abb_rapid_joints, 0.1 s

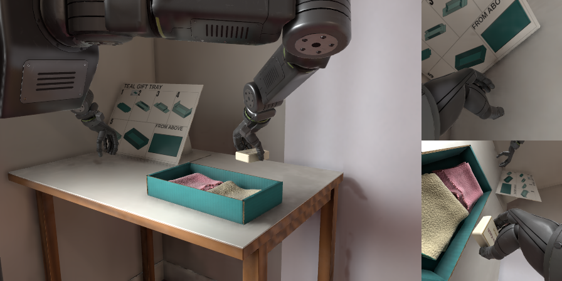R joints 88 66 -115 110 66 -20 -24, 514 -237 850, 43 -14 -89, 31 95 0, 45, tips 13 13 105, 17 70 105, 4 70 105, -11 71 102, -23 65 92. L joints 79 62 -111 99 45 -41 65, 526 317 788, -9 0 -100, -100 -4 9, 43, tips 12 -12 105, 18 -67 105, 3 -68 105, -11 -68 102, -24 -69 92. Torso joints 703. Base. Camera -332 -656 1082, 82 53 -20, 54 -84 -1
T_ROB_R: MoveAbsJ [87.5,66.0,-115.4,110.3,65.7,-20.3,-24.0], vmax, fine, tool0;
T_ROB_R: g_MoveTo 45.0;
T_ROB_R: Set_thumb [13.2,12.6,104.6];
T_ROB_R: Set_index [17.0,70.2,105.2];
T_ROB_R: Set_middle [3.7,70.3,105.3];
T_ROB_R: Set_ring [-11.0,70.9,102.5];
T_ROB_R: Set_little [-22.9,64.6,91.9];
T_ROB_L: MoveAbsJ [79.0,62.0,-111.1,98.8,45.3,-40.9,64.9], vmax, fine, tool0;
T_ROB_L: g_MoveTo 43.1;
T_ROB_L: Set_thumb [12.2,-11.7,104.7];
T_ROB_L: Set_index [17.6,-67.3,105.4];
T_ROB_L: Set_middle [3.2,-67.5,105.4];
T_ROB_L: Set_ring [-10.5,-67.9,102.0];
T_ROB_L: Set_little [-23.6,-69.3,91.9];
Set_torso [703.5];
Set_base [0.0,0.0,0.0];

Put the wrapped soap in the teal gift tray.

T_ROB_R: MoveAbsJ [88.2,69.7,-117.5,115.6,67.5,-19.6,-30.0], vmax, fine, tool0;
T_ROB_R: g_MoveTo 30.2;
T_ROB_R: Set_thumb [12.8,29.7,101.6];
T_ROB_R: Set_index [16.9,59.3,104.2];
T_ROB_R: Set_middle [3.2,63.7,105.0];
T_ROB_R: Set_ring [-11.1,69.8,102.5];
T_ROB_R: Set_little [-22.9,64.4,91.9];
T_ROB_L: g_MoveTo 43.4;
T_ROB_L: Set_thumb [12.3,-12.0,104.7];
T_ROB_L: Set_index [17.6,-66.9,105.3];
T_ROB_L: Set_middle [3.2,-67.2,105.4];
T_ROB_L: Set_ring [-10.4,-67.7,102.0];
T_ROB_L: Set_little [-23.5,-69.3,91.9];
Set_base [0.0,0.1,0.0];
